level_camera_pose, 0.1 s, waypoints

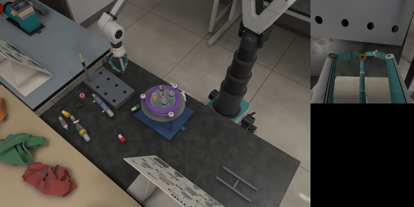R -225 1094 989, -1 100 -1, -39 0 92, 22, tips 0 -16 198, 15 9 199, -16 9 199. Base. Camera 1130, -2 82 57, 100 2 0
R444773497499600499461500592022t500500500i500500500m500500500 B500500500

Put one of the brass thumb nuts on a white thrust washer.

R458764487500600500420500560007t500513496i482489493m518489493 B499500500
